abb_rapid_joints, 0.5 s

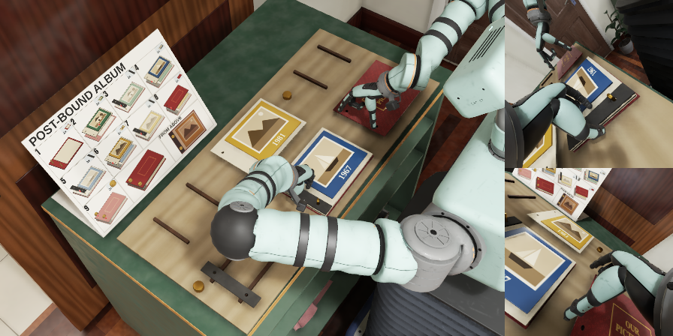R joints 74 73 -81 141 56 -77 126, 410 -145 79, 0 25 -97, 100 1 0, 57, tips 13 -8 104, 13 87 104, 6 36 62. L joints 102 59 -115 114 127 -23 -38, 410 92 35, -2 1 -100, -2 100 1, 23, tips 13 -14 104, 13 -63 105, 6 -36 57. Torso joints 223. Base. Camera -5 711 1226, 38 -42 -82, -80 -60 -6
T_ROB_R: MoveAbsJ [74.2,73.4,-81.0,141.2,55.7,-76.9,125.6], vmax, fine, tool0;
T_ROB_R: g_MoveTo 56.9;
T_ROB_R: Set_thumb [12.9,-8.0,104.1];
T_ROB_R: Set_index [13.0,86.9,104.4];
T_ROB_R: Set_middle [5.7,36.1,62.0];
T_ROB_L: MoveAbsJ [101.8,58.8,-114.7,113.8,126.9,-22.9,-37.6], vmax, fine, tool0;
T_ROB_L: g_MoveTo 23.3;
T_ROB_L: Set_thumb [12.8,-13.7,104.5];
T_ROB_L: Set_index [13.3,-62.8,104.8];
T_ROB_L: Set_middle [5.7,-36.4,56.9];
Set_torso [223.2];
Set_base [0.0,0.0,0.0];

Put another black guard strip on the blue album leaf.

T_ROB_R: MoveAbsJ [74.2,73.5,-81.0,141.2,55.7,-76.9,125.7], vmax, fine, tool0;
T_ROB_R: Set_thumb [13.1,-7.7,103.8];
T_ROB_R: Set_index [13.3,87.7,104.3];
T_ROB_R: Set_middle [5.7,36.1,61.9];
T_ROB_L: MoveAbsJ [103.6,60.1,-114.1,115.0,127.8,-24.6,-36.3], vmax, fine, tool0;
T_ROB_L: g_MoveTo 25.6;
T_ROB_L: Set_thumb [12.8,-14.1,104.5];
T_ROB_L: Set_index [11.9,-69.2,105.7];
T_ROB_L: Set_middle [4.7,-36.2,61.9];
Set_base [0.1,0.0,0.0];
